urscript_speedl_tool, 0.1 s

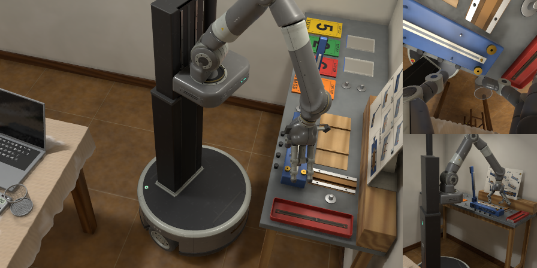R 369 1373 1159, -12 99 -1, 13 1 -99, 63, tips 0 -54 176, 30 124 158, 0 32 161, -30 123 158. Base. Camera 1495, 2 74 67, 100 -2 0

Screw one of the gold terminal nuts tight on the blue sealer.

speedl(in_tool([-0.027, 0.043, 0.029, 0.14, -0.10, 0.62]), a=5)
rq_move(178)
set_thumb([0.000, 0.048, -0.070])
set_index([0.000, 0.000, 0.000])
set_middle([0.000, 0.010, -0.005])
set_ring([0.000, 0.000, 0.000])
set_base([0.000, 0.000, 0.00])
